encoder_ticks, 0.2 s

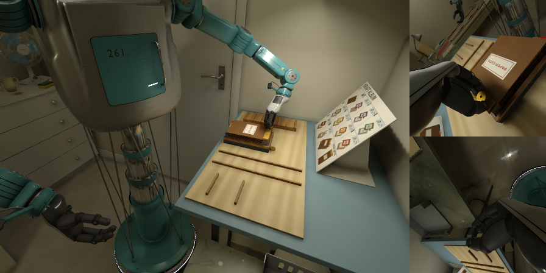R joints 49 66 -112 102 -90 -16 -31, 369 -242 116, 70 72 -2, -4 1 -100, 24, tips 15 27 124, 21 67 125, 5 66 125. L joints 28 65 -53 50 -54 71 60, 319 520 89, 0 0 -100, -19 98 0, 21, tips 15 -28 125, 24 -63 126, 6 -65 125. Torso joints 479. Base. Camera 741 -268 540, -64 57 -52, 67 74 -1
2608,2800,777,3209,1018,1868,1693,24,15,27,124,21,67,125,5,66,125,2368,2792,1440,2612,1433,2860,2735,21,15,-28,125,24,-63,126,6,-65,125,479,0,0,2048

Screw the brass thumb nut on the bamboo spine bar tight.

2608,2800,777,3209,1018,1869,1694,25,15,27,124,21,67,125,5,66,125,2196,2899,1485,2802,1600,2574,2928,31,15,-23,125,24,-70,126,6,-70,125,479,0,0,2048
